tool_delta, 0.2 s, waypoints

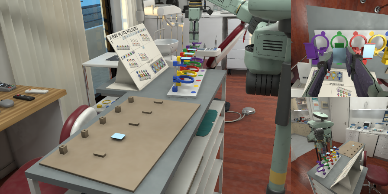R 229 260 1426, -3 100 1, -30 0 -95, 30. Base. Camera 468, -3 37 93, 100 7 0

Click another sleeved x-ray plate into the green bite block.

R500500501500500500492 B500500500
